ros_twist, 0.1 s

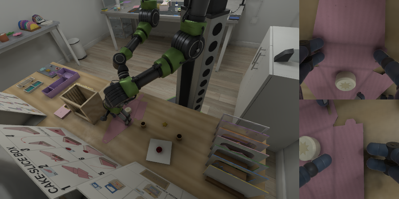R 462 81 15, 44 27 -86, 34 -93 -12, 46, tips 0 -32 130, 12 31 131, -12 31 130. L 508 183 18, -6 -2 -100, 54 -84 -1, 73, tips 0 45 145, 12 -45 147, -12 -45 147. Base. Camera 496 638 593, -23 -63 -74, -89 45 -10

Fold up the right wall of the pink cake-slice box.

right_twist: {linear: {x: 0.000, y: 0.000, z: 0.000}, angular: {x: 0.00, y: 0.00, z: 0.00}}
right_gripper: {position: 0.046}
right_thumb: {thumb_x: 0.000, thumb_y: 0.000, thumb_z: 0.000}
right_index: {index_x: 0.000, index_y: 0.000, index_z: 0.000}
right_middle: {middle_x: 0.000, middle_y: 0.000, middle_z: 0.000}
left_twist: {linear: {x: 0.000, y: 0.000, z: 0.000}, angular: {x: 0.00, y: 0.00, z: 0.00}}
left_gripper: {position: 0.074}
left_thumb: {thumb_x: 0.000, thumb_y: 0.000, thumb_z: 0.000}
left_index: {index_x: 0.000, index_y: 0.000, index_z: 0.000}
left_middle: {middle_x: 0.000, middle_y: 0.000, middle_z: 0.000}
cmd_vel: {linear: {x: 0.000, y: 0.000}, angular: {z: 0.00}}
